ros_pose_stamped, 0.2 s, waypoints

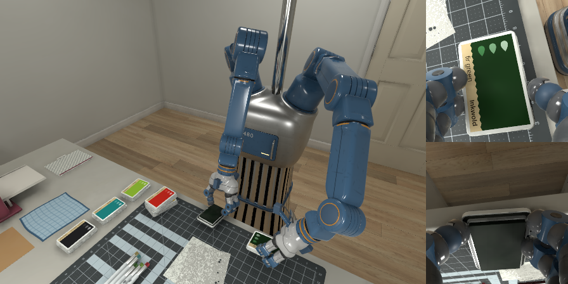R 514 9 26, 38 2 -93, 15 98 8, 49, tips 0 -36 115, 15 36 117, -15 35 117. L 591 224 59, 2 -57 -82, -98 15 -13, 55, tips 0 39 116, 15 -35 117, -15 -42 118. Camera 1020 294 638, -73 -44 -53, -52 85 0
right_pose: {position: {x: 0.5136, y: 0.0091, z: 0.0263}, orientation: {x: 0.084, y: 0.978, z: 0.026, w: 0.190}}
right_gripper: {position: 0.0487}
right_thumb: {thumb_x: 0.0000, thumb_y: -0.0361, thumb_z: 0.1152}
right_index: {index_x: 0.0146, index_y: 0.0359, index_z: 0.1175}
right_middle: {middle_x: -0.0149, middle_y: 0.0345, middle_z: 0.1168}
left_pose: {position: {x: 0.5912, y: 0.2241, z: 0.0589}, orientation: {x: 0.608, y: -0.737, z: 0.235, w: 0.181}}
left_gripper: {position: 0.0551}
left_thumb: {thumb_x: 0.0000, thumb_y: 0.0393, thumb_z: 0.1158}
left_index: {index_x: 0.0153, index_y: -0.0353, index_z: 0.1172}
left_middle: {middle_x: -0.0151, middle_y: -0.0416, middle_z: 0.1176}

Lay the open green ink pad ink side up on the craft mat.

right_pose: {position: {x: 0.5127, y: 0.0095, z: 0.0242}, orientation: {x: 0.084, y: 0.978, z: 0.026, w: 0.188}}
right_gripper: {position: 0.0468}
right_thumb: {thumb_x: 0.0000, thumb_y: -0.0360, thumb_z: 0.1149}
right_index: {index_x: 0.0156, index_y: 0.0336, index_z: 0.1169}
right_middle: {middle_x: -0.0149, middle_y: 0.0342, middle_z: 0.1167}
left_pose: {position: {x: 0.5914, y: 0.2241, z: 0.0588}, orientation: {x: 0.607, y: -0.737, z: 0.235, w: 0.180}}
left_gripper: {position: 0.0401}
left_thumb: {thumb_x: 0.0000, thumb_y: 0.0352, thumb_z: 0.1151}
left_index: {index_x: 0.0153, index_y: -0.0342, index_z: 0.1167}
left_middle: {middle_x: -0.0139, middle_y: -0.0346, middle_z: 0.1166}
